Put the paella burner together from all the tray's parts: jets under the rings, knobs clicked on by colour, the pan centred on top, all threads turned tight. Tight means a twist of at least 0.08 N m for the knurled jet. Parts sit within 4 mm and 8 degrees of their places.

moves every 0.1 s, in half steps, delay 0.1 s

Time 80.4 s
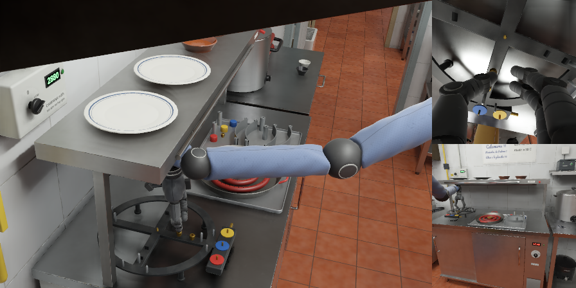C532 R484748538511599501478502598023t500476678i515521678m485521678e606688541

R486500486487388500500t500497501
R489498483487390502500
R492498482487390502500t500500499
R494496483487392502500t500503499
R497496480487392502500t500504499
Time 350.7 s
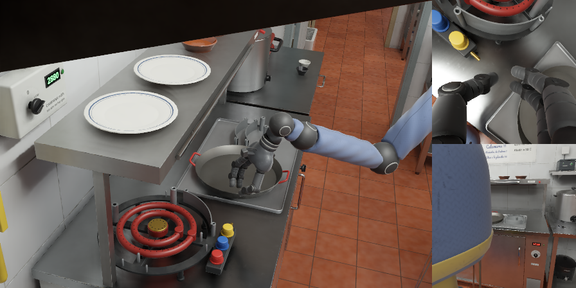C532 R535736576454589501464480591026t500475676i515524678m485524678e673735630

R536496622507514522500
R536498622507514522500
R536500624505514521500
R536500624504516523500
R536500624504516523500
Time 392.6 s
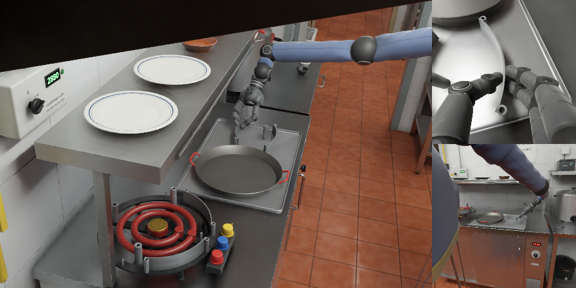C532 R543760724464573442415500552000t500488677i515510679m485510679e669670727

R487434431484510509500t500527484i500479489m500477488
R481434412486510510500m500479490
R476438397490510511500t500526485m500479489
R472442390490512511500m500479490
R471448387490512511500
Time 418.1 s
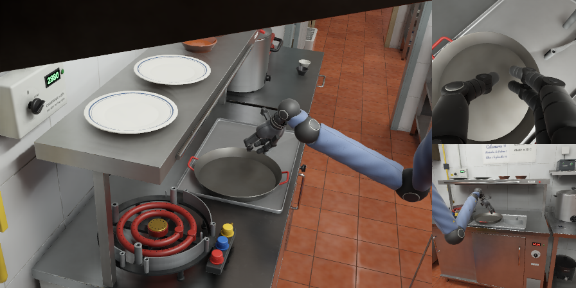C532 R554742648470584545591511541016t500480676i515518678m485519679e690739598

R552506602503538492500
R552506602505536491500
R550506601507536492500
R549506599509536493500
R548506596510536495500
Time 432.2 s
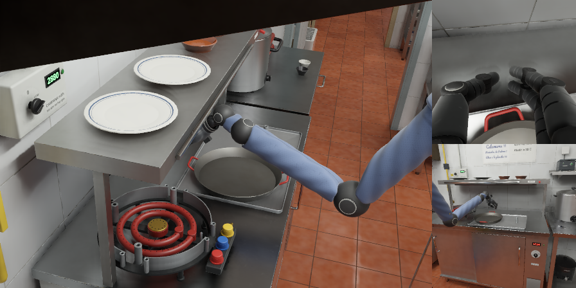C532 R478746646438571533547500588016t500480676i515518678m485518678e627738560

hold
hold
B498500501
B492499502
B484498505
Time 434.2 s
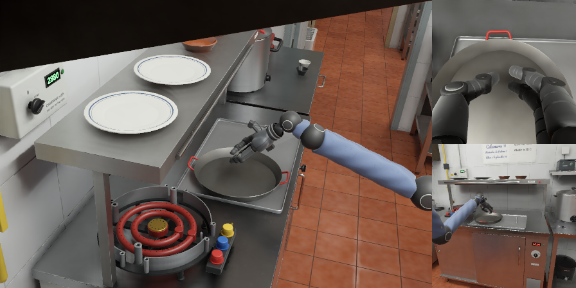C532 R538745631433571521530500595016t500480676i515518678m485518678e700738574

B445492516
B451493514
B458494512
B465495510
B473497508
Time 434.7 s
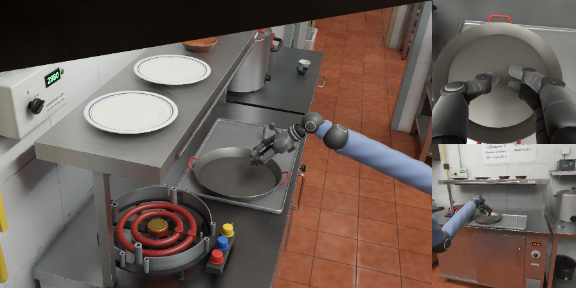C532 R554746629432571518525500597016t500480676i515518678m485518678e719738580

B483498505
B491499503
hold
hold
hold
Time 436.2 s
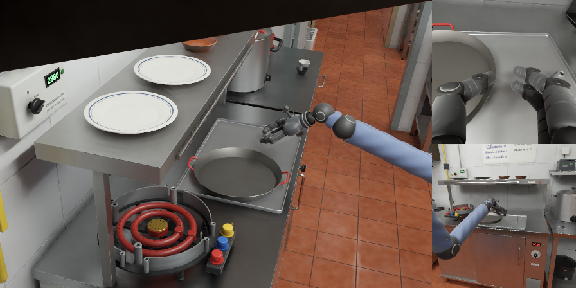C532 R567743676429559538543495590029t500474676i515525678m485525678e730739597

R527496623508516514500e505494540
R525502613507516515500e500494534
R519508601505514515500e497492526
R509520574503512516500e490492516
R499528549499510515500
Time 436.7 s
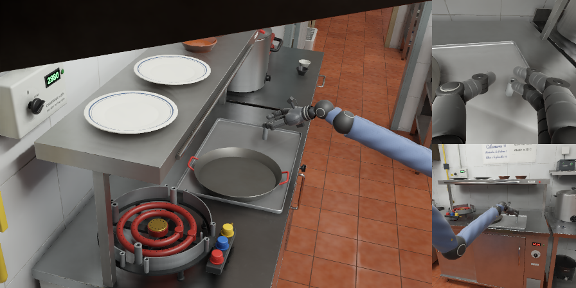C532 R572745705427548549555497583029t500474676i515525678m485525678e730737604

R497522520498506510500
hold
R503498497
hold
hold
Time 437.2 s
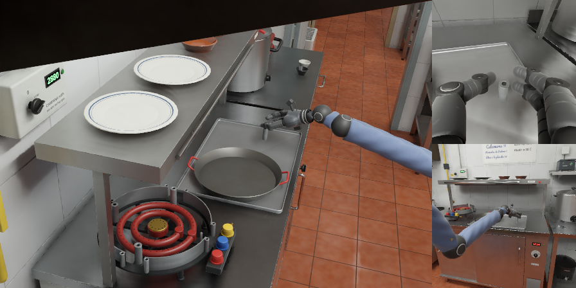C532 R571749708427545551557500582029t500474676i515525678m485525678e729737604

hold
R503512497
R505530498
R507538498
R504530499
R503516499
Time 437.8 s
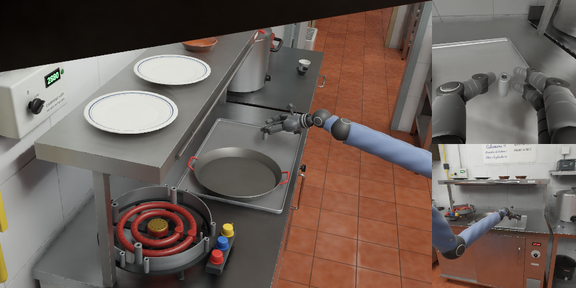C532 R572755708427545551557500582029t500474676i515525678m485525678e730738603

R503504497
hold
hold
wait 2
Rt500505500i500495500m500495500
hold
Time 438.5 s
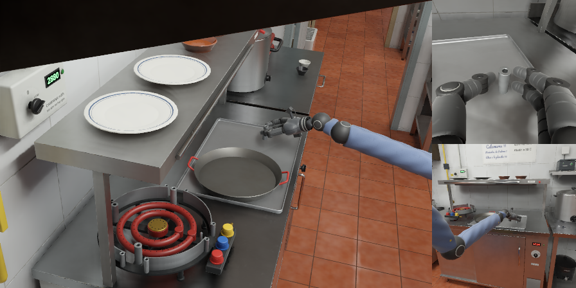C532 R572757708427545551557500582029t500474676i515525678m485525678e730738603

Ri500495500m500495500
Rt500505500i500495500m500495500
Rt500505500i500495500m500495500
Rt500499500i500499500m500495500
Rt500502499i500497499m500498499
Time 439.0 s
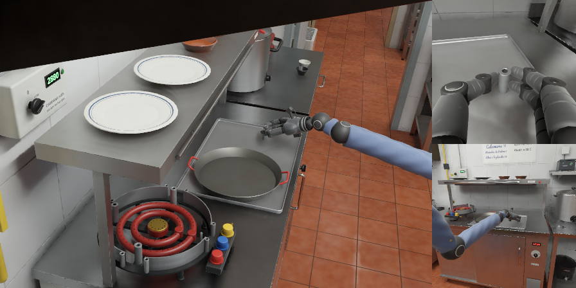C532 R572757708427545551557500582017t500480677i515520679m485519679e730738603

Rt500506498i500495498m500496498
Rt500511496i500493497m500495497
Ri500492497m500494498
R495486483499496497500t500510496i500491497m500494498
R485468454498492493500t500509497
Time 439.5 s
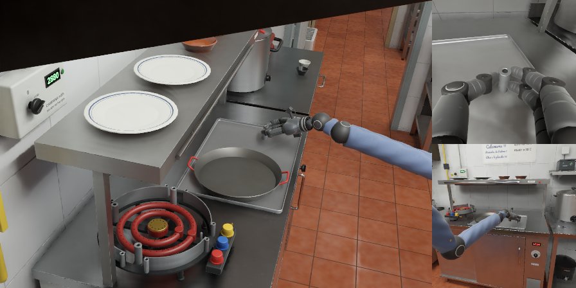C532 R572757707427546551557500582014t500481676i515519678m485517677e730738602

R474450426500488489500e484494496
R467440409498486489500m500496499e481492495
R462436399498484489500
R460436394498480487500
R458436393497478486500
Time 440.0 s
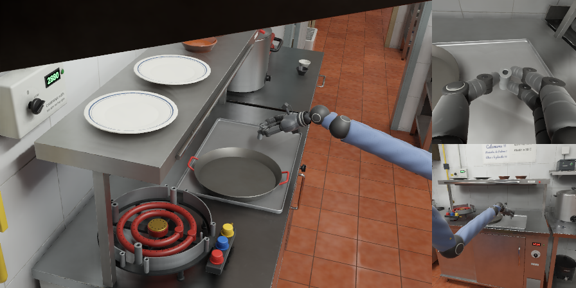C532 R563744685426553541546496589012t500482676i515519678m485515677e726737599

R459434391496478488500
R460440389495478490500e453480477
R458442387495476492500e452478469
R458452389495476492500
R456462386496476494500
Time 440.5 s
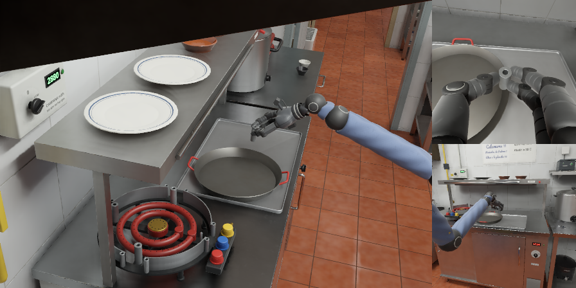C532 R553731659426561526530495595012t500482676i515519678m485515677e718733594

R456474386495476496500
R460482389494474498500
R460488389494474500500
R458494387494474500500
R458494389496476501500e459472449
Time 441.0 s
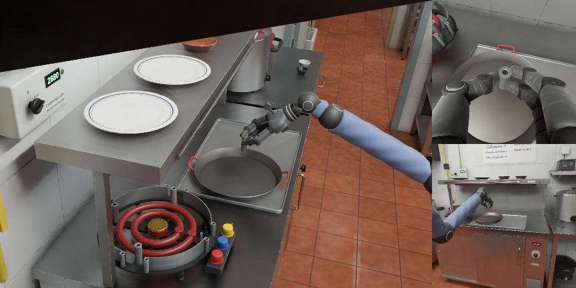C532 R540726626424565505505498600012t500482676i515519678m485515677e704727575

R460494389495476502500e461472454
R461498392495476502500
R458498387494476504500
R458498387495476507500
R461498390495476507500
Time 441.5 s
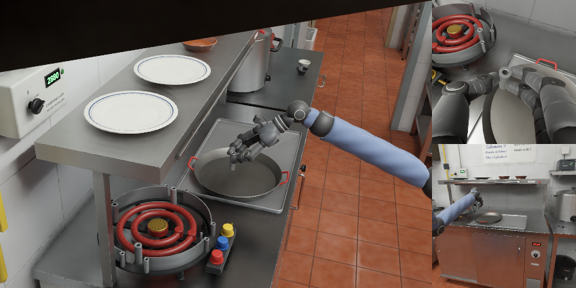C532 R528726596424563486484502599012t500482676i515519678m485515677e697720561

R461498390495476507500i500490496m500497499
R460498389497476509500
R460500389497478509500
R461500392496478511500
R463502393496478511500e469468493
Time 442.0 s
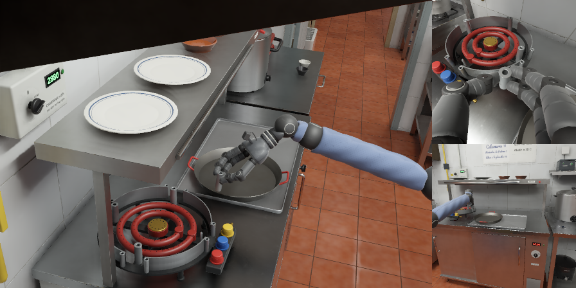C532 R517727566424557468463503593012t500482676i515518678m485515677e689712552

R464504393498480512500
R469508399498482512500
R474512401496482511500
R483522413496484511500
R490528424497486509500
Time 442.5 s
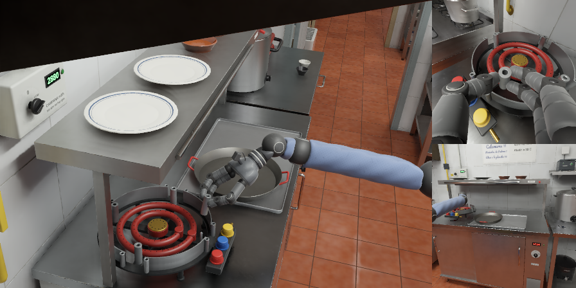C532 R508730539426549453447501585012t500482676i515518678m485515677e684706549

R498526448498490506500
R502512477
hold
hold
hold
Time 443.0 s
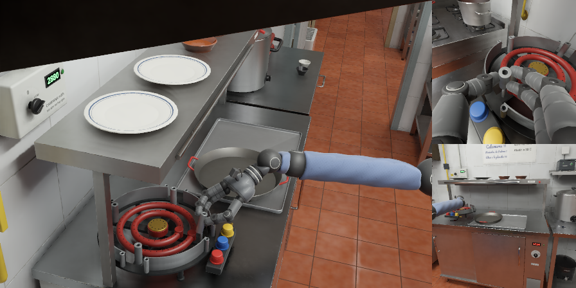C532 R506735529427545449442500582012t500482676i515518678m485515677e683705549

hold
hold
R504494499
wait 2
R504496499
hold
R503494499501500498500
R499488497506500489500
R496482494512500479500
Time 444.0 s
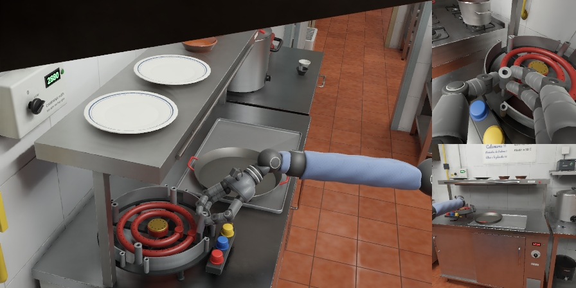C532 R507735530428547449443501582012t500482676i515518678m485515677e682704549

R496482494517500472500
R499490497519500473500
R502494501513500483500
R502492501505500493500
hold
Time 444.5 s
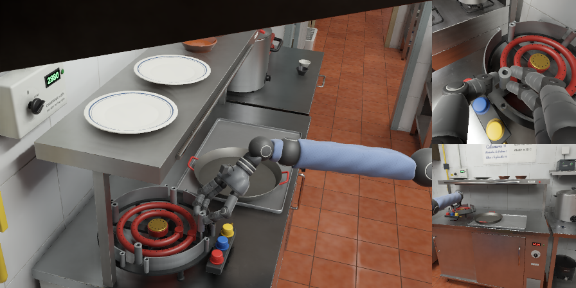C532 R505734529439565456443502582012t500482676i515518678m485515677e676697551

hold
R505496498
hold
hold
R505494498
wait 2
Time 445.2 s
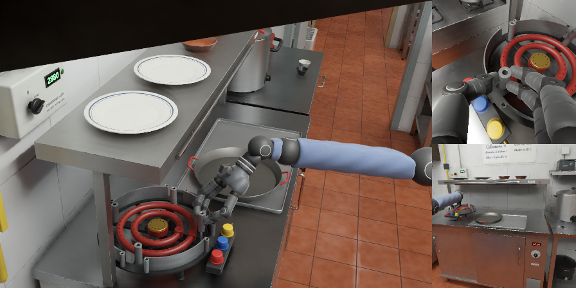C532 R506734529439566456443502582012t500482676i515518678m485515677e676697551

hold
R503498497
R501504496
R503510499
R503514499
R504526499500500500500
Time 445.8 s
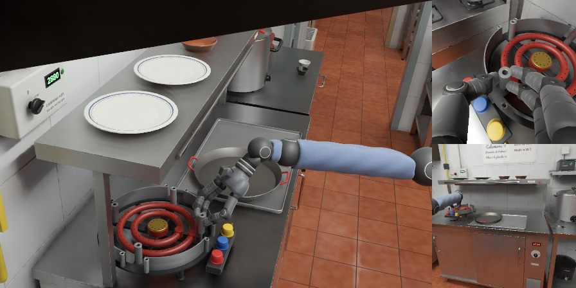C532 R505736529439566456443502582012t500482676i515518678m485515677e676697551

R504534499
R504532499
R504520499
R504508499
hold
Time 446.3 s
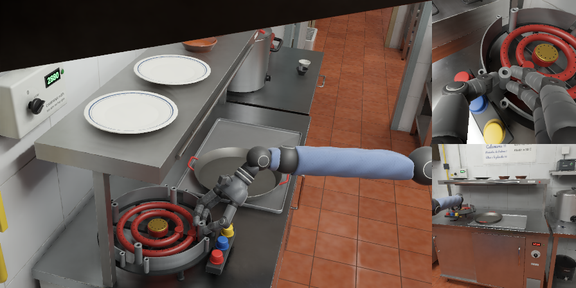C532 R505744529439566456443502582012t500482676i515518678m485515677e676698553

hold
hold
Rm500498500
hold
R503494499
hold
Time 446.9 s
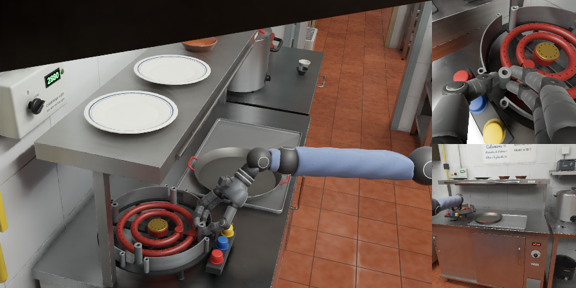C532 R505744529439566456443502582012t500482676i515518678m485516678e676698553

hold
Rt500504498i500495498m500499499
Rt500501500i500499500m500500499
Rt500498500i500502500m500502500
Rt500497500i500503500m500503501
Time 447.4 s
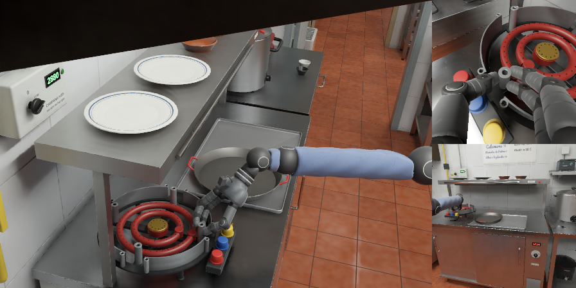C532 R505744529439566456443502582015t500481676i515519678m485516677e676698553

Rt500496500i500504500m500505501
Rt500494500i500505500m500508500
hold
hold
hold
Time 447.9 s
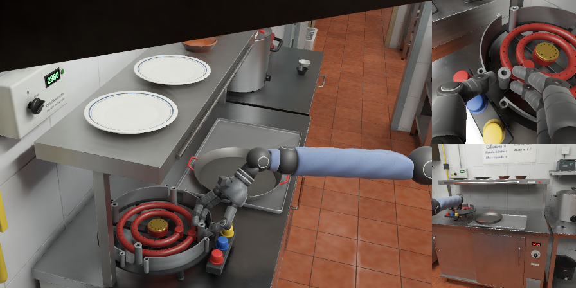C532 R505744529439566456443502582029t500474676i515525678m485525678e676698553

hold
R503488499
R503476499
R503462499
R505454498
R504458499
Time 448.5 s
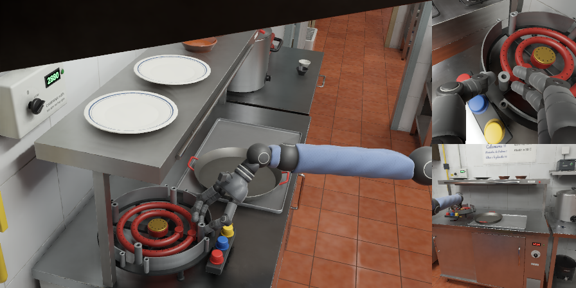C532 R505738529439566456443502582029t500474676i515525678m485525678e676697552

hold
hold
R503496499
hold
R514490509506498502500t500504500i500495500m500496500
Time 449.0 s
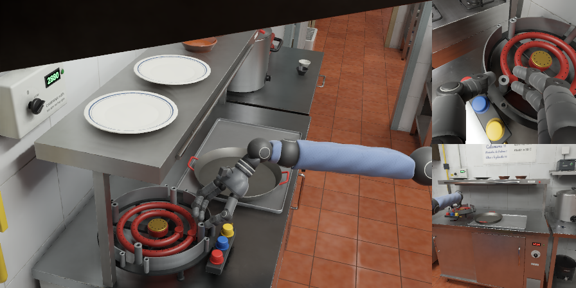C532 R505736529439566456443502582029t500474676i515525678m485525678e676697551

R533484531517496506500
R551482553527494512500t500504500i500495500
R561482567534492517500t500504500i500496500m500496500
R564486576538490518500t500502499i500498499m500499500
R565490584540488519500t500502500i500499500m500498500e560566581
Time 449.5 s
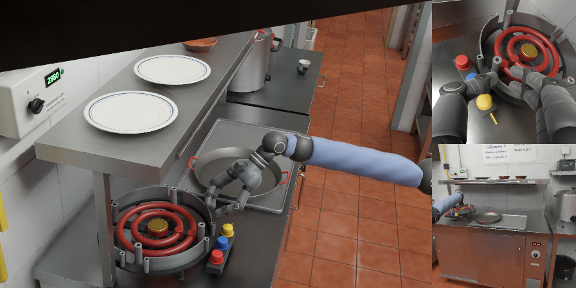C532 R517733544433568469440475576018t500479676i515519678m485520678e689713558

R565494585542488520500t500502500i500498500
R568496589541488521500t500505499i500495499m500497499
R568496589539486521500t500501500i500499500m500499500
R569494591537486520500t500499501i500501501m500500501
R567494595536486519500i500503501
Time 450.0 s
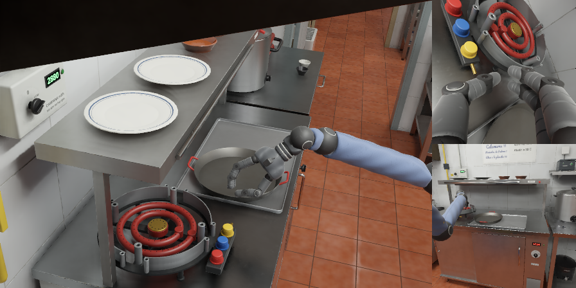C532 R534732567424563486441440553013t500482676i515517678m485518678e708729585

R569496596532484516500
R569498598531482514500t500499500e570518605
R569498598527482512500e566510599
R570500600525482507500e561504590
R569504598521482501500e551500581
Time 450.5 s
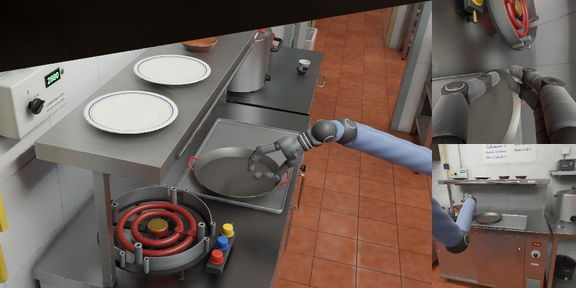C532 R552732593418557490443422525016t500480677i515519678m485519678e728734611

R566512599520482497500
R566520599520482492500
R567526601518482485500
R565534596518482481500
R562542593516482478500
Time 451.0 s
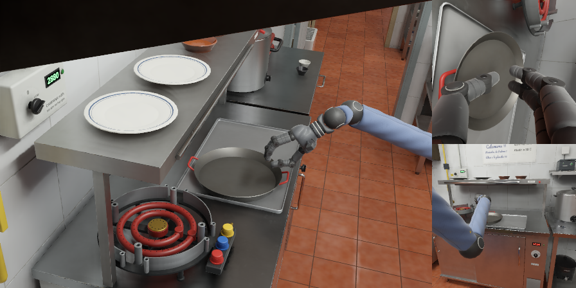C532 R569739620425565488435424501016t500480677i515519678m485519678e738731631

R559548590515482476500
R555546584514482473500
R545544574512484473500
R532534552508490477500
R516516525503496486500
